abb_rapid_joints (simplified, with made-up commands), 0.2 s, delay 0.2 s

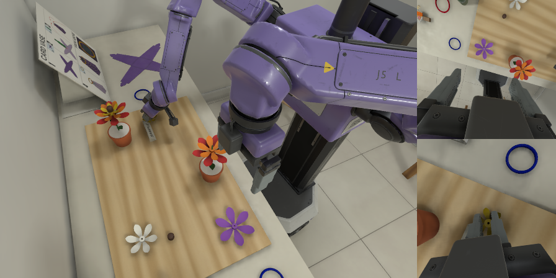R joints 132 16 14 106 -71 -56 146, 530 -321 781, 24 -47 -85, -89 -45 0, 20. L joints 150 29 48 83 -3 -114 74, 499 183 1114, 0 0 -100, 0 -100 0, 94. Torso joints 645. Camera 677 352 1498, -32 -51 -80, -86 51 2
T_ROB_R: MoveAbsJ [131.5,15.8,14.2,106.2,-71.1,-55.5,146.3], v10, fine, tool0;
T_ROB_R: g_MoveTo 19.8;
T_ROB_L: MoveAbsJ [150.0,28.6,48.0,83.4,-2.7,-114.5,74.4], v10, fine, tool0;
T_ROB_L: g_MoveTo 94.0;
Set_torso [644.8];

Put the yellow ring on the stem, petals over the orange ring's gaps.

T_ROB_R: MoveAbsJ [131.1,15.8,14.0,106.0,-71.4,-55.2,146.4], v10, fine, tool0;
T_ROB_R: g_MoveTo 16.8;
T_ROB_L: MoveAbsJ [149.9,28.6,48.0,83.3,-2.7,-114.5,74.4], v10, fine, tool0;
